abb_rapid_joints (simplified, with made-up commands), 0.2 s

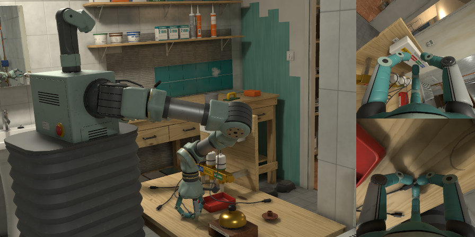R joints 77 47 -128 124 -148 69 68, 316 -238 -1, 0 0 -100, -100 -8 0, 11, tips 0 -15 132, 11 6 131, -11 7 132. L joints 72 53 -98 124 -23 -48 -59, 568 105 322, 83 -56 0, 0 0 100, 25, tips 0 21 147, 18 -11 146, -18 -10 147. Torso joints 447. Base. Camera -637 -1254 662, 65 73 -20, 74 -67 -6
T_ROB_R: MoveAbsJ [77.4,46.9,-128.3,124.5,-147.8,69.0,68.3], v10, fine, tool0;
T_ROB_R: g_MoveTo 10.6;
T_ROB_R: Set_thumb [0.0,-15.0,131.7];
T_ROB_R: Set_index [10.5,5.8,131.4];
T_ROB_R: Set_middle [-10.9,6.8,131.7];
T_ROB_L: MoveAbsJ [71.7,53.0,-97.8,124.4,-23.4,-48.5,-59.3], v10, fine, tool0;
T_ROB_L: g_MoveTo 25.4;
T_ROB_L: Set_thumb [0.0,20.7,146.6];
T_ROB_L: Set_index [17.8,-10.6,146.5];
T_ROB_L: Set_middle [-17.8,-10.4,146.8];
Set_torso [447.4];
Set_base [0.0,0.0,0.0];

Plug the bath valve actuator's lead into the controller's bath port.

T_ROB_R: MoveAbsJ [78.0,47.2,-128.3,125.2,-147.5,69.4,68.1], v20, fine, tool0;
T_ROB_R: g_MoveTo 0.0;
T_ROB_R: Set_thumb [0.0,-12.8,130.1];
T_ROB_R: Set_index [7.7,4.1,129.7];
T_ROB_R: Set_middle [-6.9,3.7,129.1];
T_ROB_L: g_MoveTo 25.6;
T_ROB_L: Set_thumb [0.0,20.5,146.6];
T_ROB_L: Set_index [17.1,-10.1,146.3];
T_ROB_L: Set_middle [-17.1,-9.9,146.5];
Set_base [0.1,0.1,0.0];
